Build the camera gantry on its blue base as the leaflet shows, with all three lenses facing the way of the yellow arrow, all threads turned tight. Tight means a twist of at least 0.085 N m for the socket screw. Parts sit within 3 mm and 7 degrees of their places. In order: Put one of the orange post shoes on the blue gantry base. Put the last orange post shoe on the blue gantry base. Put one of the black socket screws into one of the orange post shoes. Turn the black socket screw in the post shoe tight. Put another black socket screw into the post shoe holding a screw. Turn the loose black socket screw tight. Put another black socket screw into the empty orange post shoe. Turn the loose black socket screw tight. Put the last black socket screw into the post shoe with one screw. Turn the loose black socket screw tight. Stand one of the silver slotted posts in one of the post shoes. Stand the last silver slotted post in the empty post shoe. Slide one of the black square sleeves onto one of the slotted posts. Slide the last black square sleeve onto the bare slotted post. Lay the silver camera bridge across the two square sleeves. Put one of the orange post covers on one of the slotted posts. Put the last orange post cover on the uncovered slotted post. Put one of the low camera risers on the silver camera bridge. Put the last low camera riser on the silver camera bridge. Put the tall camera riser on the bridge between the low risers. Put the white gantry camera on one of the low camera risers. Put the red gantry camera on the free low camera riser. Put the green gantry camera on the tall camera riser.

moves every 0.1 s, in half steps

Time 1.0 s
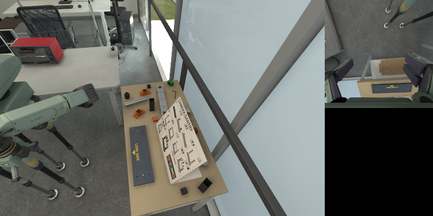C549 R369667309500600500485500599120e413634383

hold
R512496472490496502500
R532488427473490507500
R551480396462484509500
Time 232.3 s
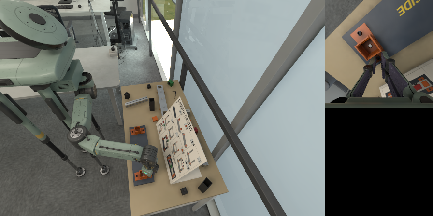C549 R491726322499600500531500595012e405673346

R502500506500400500488
R501500502500480500500
R502498499502568499500e500502500
R499498496502608499500
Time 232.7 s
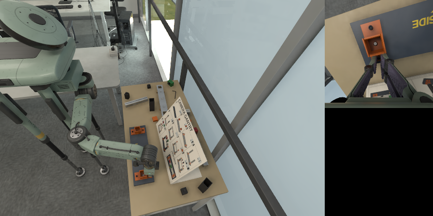C549 R491726322499600500514500599009e404673346

R499498496500610500500e498494501
R499498498500570500500
R500498500500518500510
R502498503500458500504
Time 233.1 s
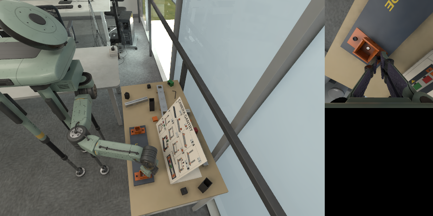C549 R491726321500600500561500580010e404672346

R503498505500408500500e498500501
R502500506500386500500
R502500506500400500487
R501502502500480500500e496500501
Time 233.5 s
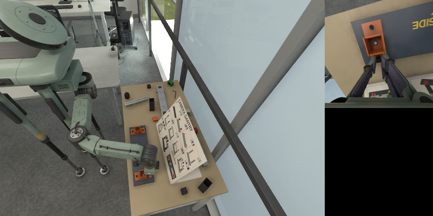C549 R491726322499600500493500600010e405673346

R500502497502568499500
R499502496502608499500e502498499
R499502496500606500500
R499502498500568500500
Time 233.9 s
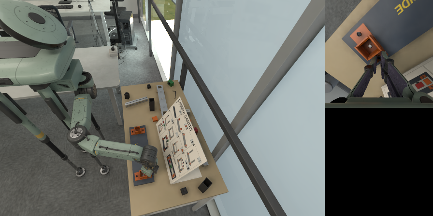C549 R491726321500600500553500585009e404673346

R500502500500520500510
R502500503500458500503e498494501
R505500507500408500500
R502500506500386500500
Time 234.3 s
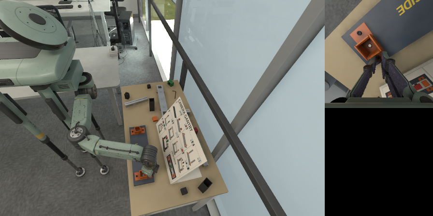C549 R491726322500600500531500595012e405673346

R502498506500400500488e500498500
R501500502500480500500
R500500497502568499500
R499500496502608499500e497498500
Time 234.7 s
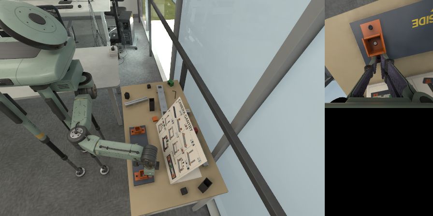C549 R491726322500600500515500599009e405673346

R498500497500606500500
R499500498500570500500
R500500500500520500510
R501500504500460500503
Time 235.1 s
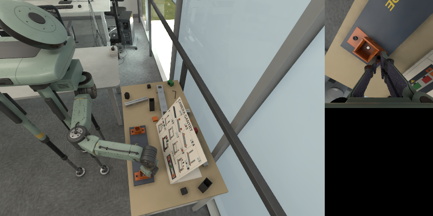C549 R491726321500600500560500580009e404673346

R503498508500410500500e500496500
R502500506500388500500e500494500
R502500506500398500488
R501500502500482500500
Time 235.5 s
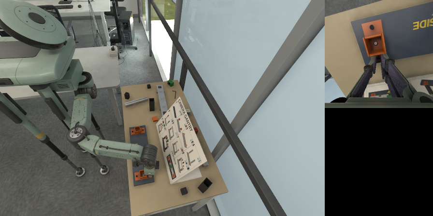C549 R491726322500600500492500600010e404673346

R502500499502568499500e503496500
R499500496502608499500
R499500496500608500500
R499500498500570500500
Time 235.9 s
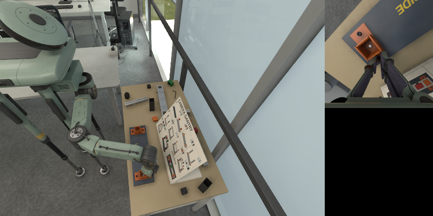C549 R491726321500600500552500586009e404673346

R500500500500524500510
R502500503500460500504e500496500
R503500505500408500500
R502500506500388500500e500498500
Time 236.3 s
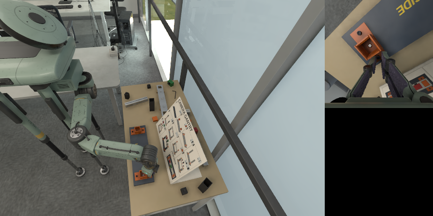C549 R491726322500600500531500595013e405673346

R500500507500400500487
R500498500500482500500
R500498497502570499500e504498499
R499498496502610499500
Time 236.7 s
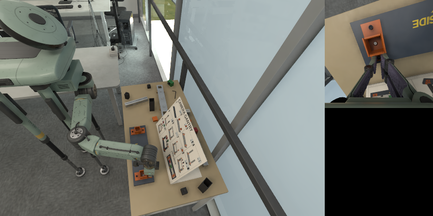C549 R491726322500600500514500599009e404673346

R498498497500608500500e500496500
R499498498500568500500
R500498500500522500510
R502498503500458500503
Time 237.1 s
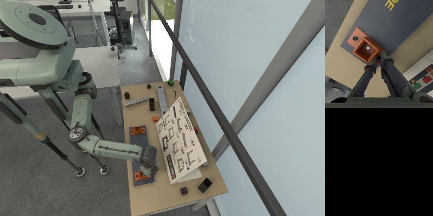C549 R491726321500600500561500579009e404673346

R503498508500408500500e500498500
R502500506500386500500e500494500
R502500506500398500488
R501500502500480500500
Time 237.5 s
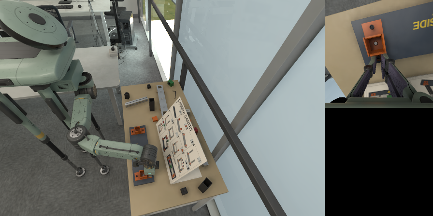C549 R491726322500600500492500600010e404673346

R502500499502570499500e504500499
R499500496502610499500
R499500496500608500500e500498500
R499500498500570500500
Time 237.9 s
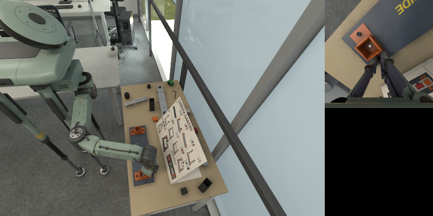C549 R491726321500600500553500585009e404673346

R500500500500520500510
R502498503500460500504
R505498507500410500500e500500500
R502500506500386500500e500498500
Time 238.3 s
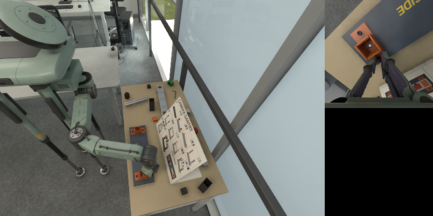C549 R491726322500600500531500595013e405673346

R502500506500392500500
R501500504500432500500
R498500501500476500500
hold
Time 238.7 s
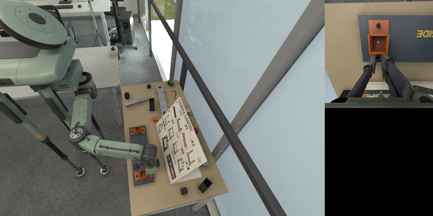C549 R491726323500600500479500598013e404673346

R500502500
R500502500500508500487
R500500497500550500500e503492500
R498500494502594499500
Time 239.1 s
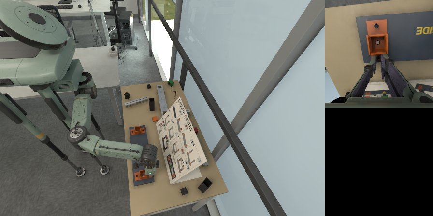C549 R491726322500600500495500600010e404673346

R498500494502612499500
R497500495501606502500e503498500
R499500498501570502500
R498500501500518500510
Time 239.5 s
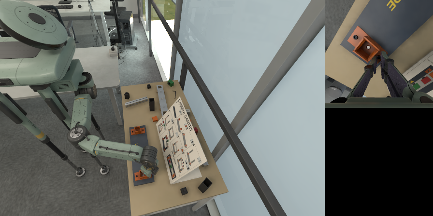C549 R491726321500600500561500579009e405673346

R501500504500458500503
R502500506500406500500e500496500
R503500508500386500500
R502500506500400500488
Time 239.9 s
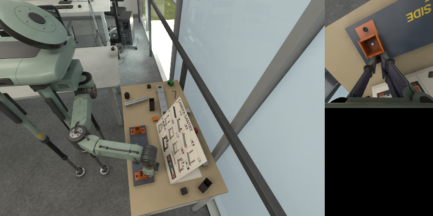C549 R491726322500600500510500600012e404673346

R501500502500480500500e500500500
R500500497500570500500
R499500496500608500500e503496500
R499500496502606499500
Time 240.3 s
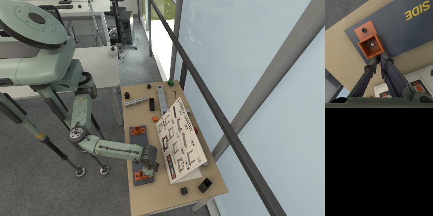C549 R491726321500600500536500593009e404672346

R499500498502568499500
R500498500500518500510
R502498503500458500503
R505498507500406500500e503496500
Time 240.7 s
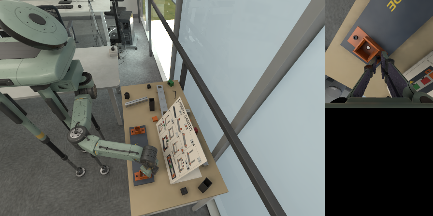C549 R491726321500600500551500586012e405673346

R502500506500384500500e500498500
R502500506500400500488
R500502500500482500500e496500501
R500500497502568499500
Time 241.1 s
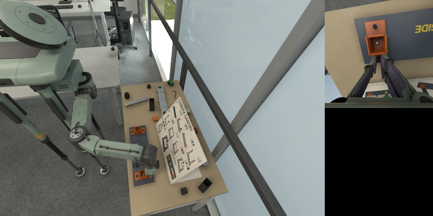C549 R491726322500600500497500600009e404673346

R499500496502606499500e502498499
R499500496500606500500
R499500498500570500500
R500500500500520500510
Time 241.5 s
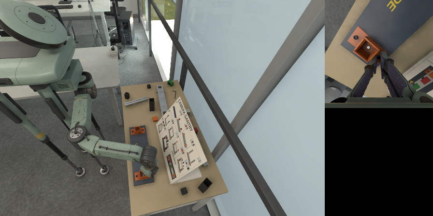C549 R491726321500600500561500580008e404673346

R502500503500458500504e498494501
R505500507500408500500
R503502508500388500500
R501502504500400500488e497500500
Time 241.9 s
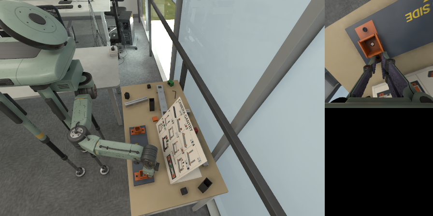C549 R491726322500600500521500598013e405673346

R500502500500480500500
R500502497500568500500
R499502496502608499500e500498500
R498502497502604499500
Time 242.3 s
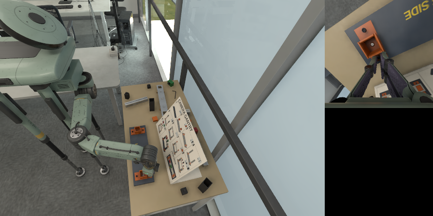C549 R491726321500600500537500593008e405672346

R499502498500566500500
R500502500500520500510
R502502503500460500504
R502502506500410500500e500498500
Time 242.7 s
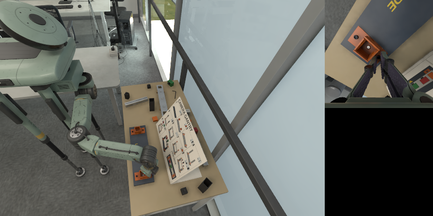C549 R491726321500600501551499586012e405673346

R502504506500386500500
R501500504500398500482
R500498500500478500500e500500500
R499500496500568500500
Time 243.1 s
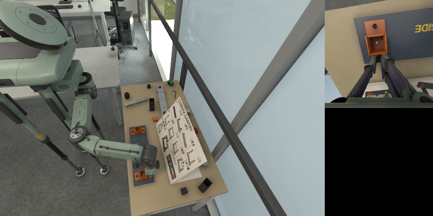C549 R491726322500600501497499600010e405673346

R498500497500608500500e502496499
R498500497500606500500
R496500498500570500500
R498500501500520500510
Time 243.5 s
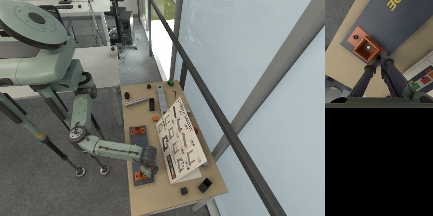C549 R491726321500600500560500580009e404673346

R501500504501458502503e501498502
R503500508501408502500
R502498506500388500500e500498500
R502500506500398500488
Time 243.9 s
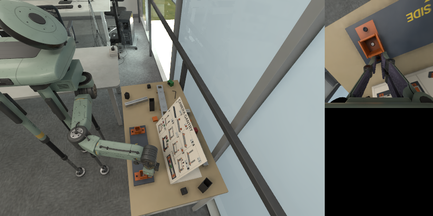C549 R491726322500600500509500600012e405673346

R501500502500482500500
R500500497502570499500e500498500
R499500496500608500500
R498500497500608500500e497498500
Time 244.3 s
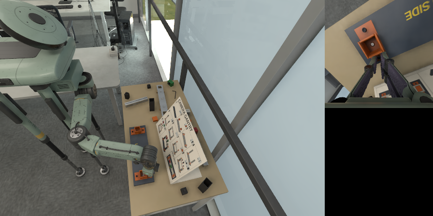C549 R491726321500600500536500593009e405673346

R499500498500570500500
R500500500500520500510
R502500503500458500503
R502500506500408500500e500500500
